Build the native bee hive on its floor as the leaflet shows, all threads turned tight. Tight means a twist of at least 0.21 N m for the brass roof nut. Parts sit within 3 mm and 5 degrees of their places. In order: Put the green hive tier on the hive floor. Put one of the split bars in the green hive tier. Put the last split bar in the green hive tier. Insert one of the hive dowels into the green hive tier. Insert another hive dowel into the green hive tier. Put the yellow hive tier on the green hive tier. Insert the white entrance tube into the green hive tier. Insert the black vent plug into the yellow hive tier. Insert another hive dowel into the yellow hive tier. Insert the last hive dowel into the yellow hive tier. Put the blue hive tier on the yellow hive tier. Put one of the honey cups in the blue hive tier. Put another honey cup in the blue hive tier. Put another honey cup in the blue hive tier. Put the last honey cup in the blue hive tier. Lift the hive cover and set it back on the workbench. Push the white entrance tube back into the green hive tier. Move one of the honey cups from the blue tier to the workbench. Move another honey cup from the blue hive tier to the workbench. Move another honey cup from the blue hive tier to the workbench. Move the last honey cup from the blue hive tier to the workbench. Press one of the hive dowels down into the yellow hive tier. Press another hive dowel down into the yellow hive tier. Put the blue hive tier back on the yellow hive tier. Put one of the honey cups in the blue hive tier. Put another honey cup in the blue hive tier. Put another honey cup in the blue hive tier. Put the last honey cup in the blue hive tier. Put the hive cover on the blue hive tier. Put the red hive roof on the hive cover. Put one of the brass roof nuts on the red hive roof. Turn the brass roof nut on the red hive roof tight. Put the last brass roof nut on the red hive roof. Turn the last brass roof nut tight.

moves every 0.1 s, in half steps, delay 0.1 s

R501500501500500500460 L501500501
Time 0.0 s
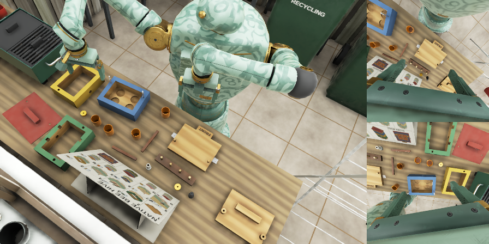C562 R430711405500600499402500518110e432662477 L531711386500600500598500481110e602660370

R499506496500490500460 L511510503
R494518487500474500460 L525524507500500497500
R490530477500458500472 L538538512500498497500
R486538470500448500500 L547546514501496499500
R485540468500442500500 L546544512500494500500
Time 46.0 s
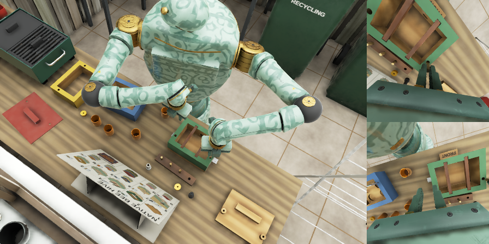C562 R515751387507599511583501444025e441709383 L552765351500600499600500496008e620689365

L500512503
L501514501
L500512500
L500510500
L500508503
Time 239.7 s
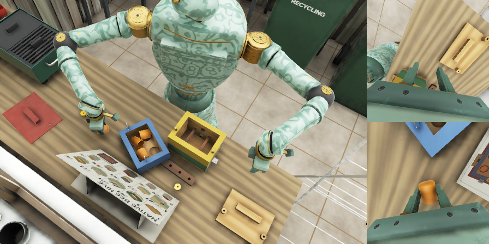C562 R434783384503600499505499400039e399718448 L590750337500600500473500404046e643702386

R501520499
R501516499
R501512501
R500508503
R499504501
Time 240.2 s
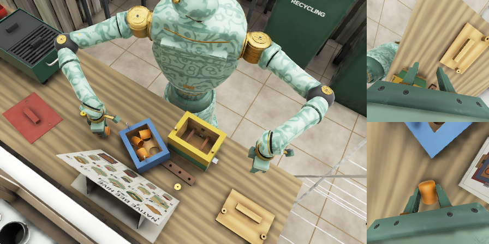C562 R434787384504600499505499400039e399720448 L590750337500600500473500404046e643702386

R500502500500500500511
hold
hold
hold
R499498501499500499500
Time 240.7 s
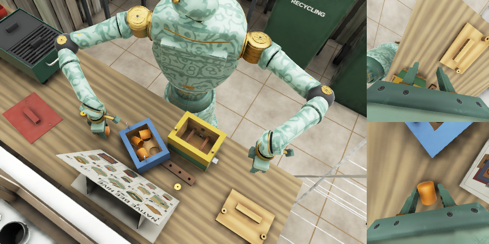C562 R434788384504600499505499400050e400720448 L590750337500600500473500404046e643702386

R499500501499500490500
R496502501500500479500
R496504501503500470500
R494504503503500468500
R496502501502500466500
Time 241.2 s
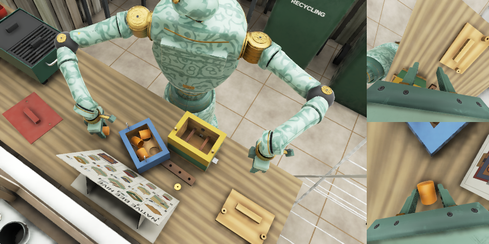C562 R433788384517599499505498400050e399720450 L590750337500600500473500404046e643702386

R496500501502500466500
R494500500502500466500
R493502501502500466500
R493502501502500466500
R494500500502500466500
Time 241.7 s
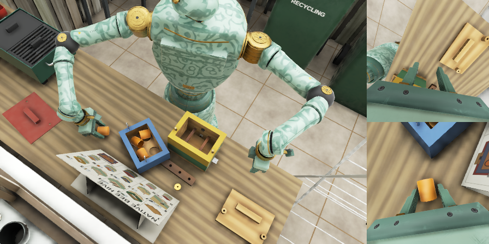C562 R432789384546589501505499400050e399722452 L590750337500600500473500404046e643702386

R496500501501500472500
R496498501501500480500
R499498501501500489500
hold
hold
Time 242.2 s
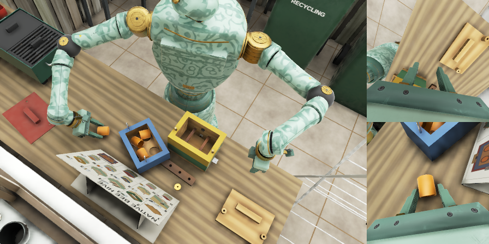C562 R431789384564577502505499400050e400725451 L590750337500600500473500404046e643702386

hold
R500500500500500500487
hold
hold
hold
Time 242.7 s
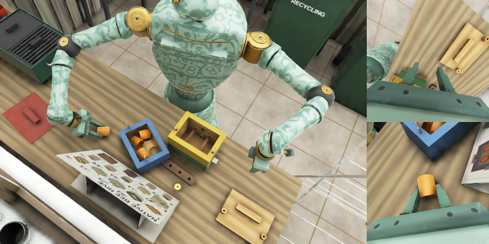C562 R431789383565576502505499400039e400725451 L590750337500600500473500404046e643702386

R501498501
R500494503
R500486503
R500476500
R500470500
R500468500
R500474500
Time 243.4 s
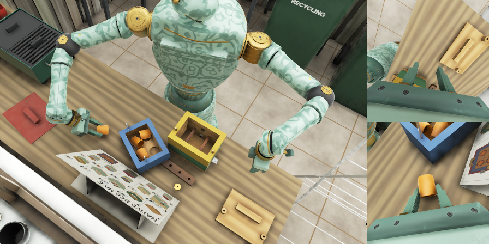C562 R431785384565576502505499400039e399724452 L590750337500600500473500404046e643702386

R500484500
hold
hold
hold
R483498496502500517500
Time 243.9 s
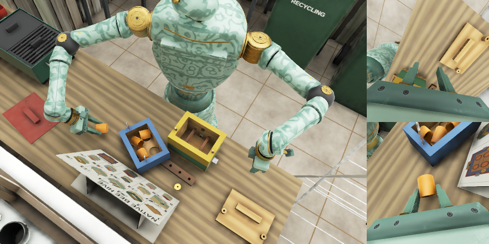C562 R431781384564576502505499400039e399722452 L590750337500600500473500404046e643702386

R464494490501502537500e496478493
R448490485500502551500e495468491
R439488483501502558500e498472489
R433488482502504562500
R432490481501504564500
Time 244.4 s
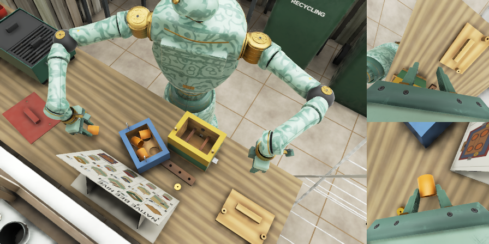C562 R419780380532595503503502400039e398717451 L590750337500600500473500404046e643702386

R433494479501502564500
R430496479501502564500
R430496479501502564500
R430496479499502565500
R432494481498502564500
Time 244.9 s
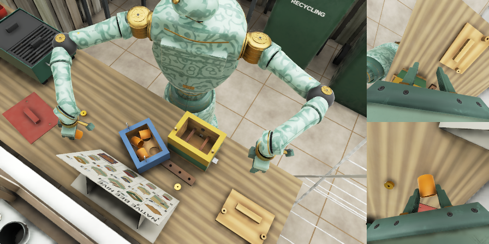C562 R401778375476597503498503400039e400715444 L590750337500600500473500404046e643702386

R433492482498502564500
R434490481500502562500
R440492481500502559500
R457506488499502544500
R473518494499500528500
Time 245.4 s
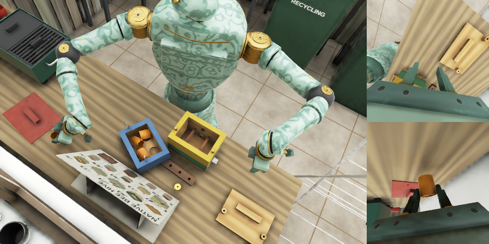C562 R385777370430571504495500400039e404718436 L590750337500600500473500404046e643702386

R487518498499500514500
R494510500501500507500
hold
hold
hold
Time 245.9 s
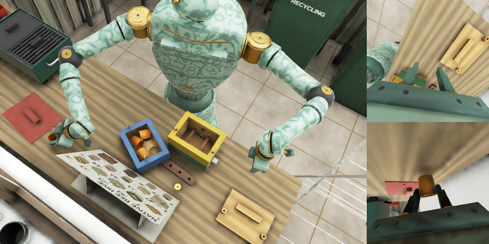C562 R382780369423564504494500400039e406721433 L590750337500600500473500404046e643702386

R501508501497500500500
R501516501
R501520501
R500516500
R500512500
R501508501
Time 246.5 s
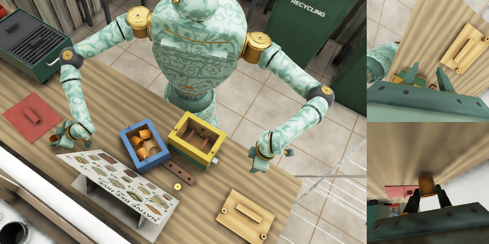C562 R382783369423564503494498400039e407723432 L590750337500600500473500404046e643702386

R501506501
hold
hold
R500500503500500500513
R501496501
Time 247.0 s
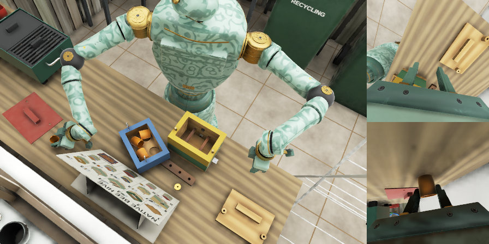C562 R382785369423564503494498400039e407724432 L590750337500600500473500404046e643702386

R511482501
R520466498
R526458499e497478497
R530458500504496499493
R545462500517484495500
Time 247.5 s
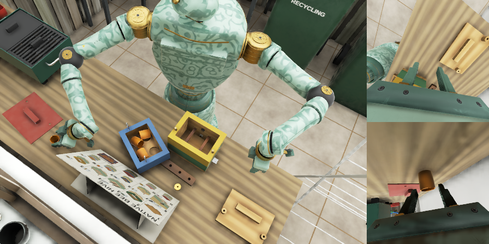C562 R385780369423564503495498400052e406721432 L590750337500600500473500404046e643702386

R558466499530470492500
R568468498539462489500
R571466498540460488500
R572468500540460488500
R572468500542460489500
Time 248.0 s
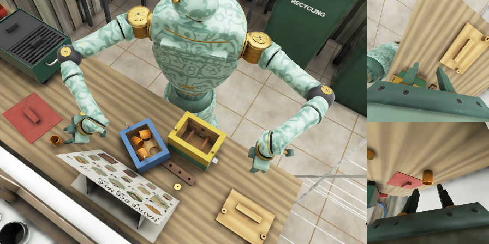C562 R401771369428569501521523405045e407716430 L590750337500600500473500404046e643702386

R572472500540458491500
R575478500539458489500
R577488498537456488500
R578496500536456489500
R581500500534454491500
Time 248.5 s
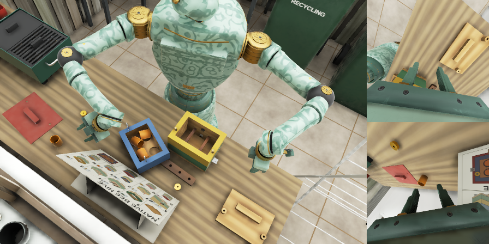C562 R420764368434575499557549434045e411712423 L590750337500600500473500404046e643702386

R581502500534454491500e527484465
R579502499533454489500e530484465
R579500499533454489500e530494468
R581500500532452490500e533494468
R581500500532452490500e534492466
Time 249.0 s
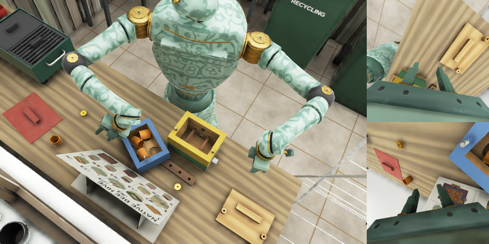C562 R441765368442581497580557480045e418710415 L590750337500600500473500404046e643702386

R579500499530452492500e536498468
R579502499527450492500
R581500500527448492500e540506472
R581500500527448492500e540500472
R579500499525450491500
